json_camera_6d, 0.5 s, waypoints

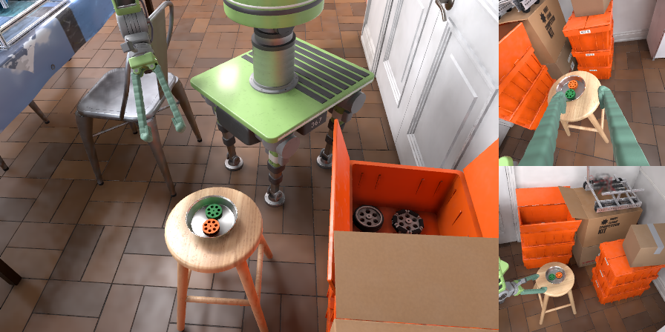R -243 -100 992, 28 96 -3, -96 28 1, 74. Camera 1318, -5 -69 -72
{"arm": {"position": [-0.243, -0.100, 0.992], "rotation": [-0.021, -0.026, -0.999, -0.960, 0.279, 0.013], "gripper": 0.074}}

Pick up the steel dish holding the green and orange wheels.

{"arm": {"position": [-0.203, 0.089, 1.005], "rotation": [-0.120, 0.264, -0.957, -0.950, 0.250, 0.188], "gripper": 0.025}}
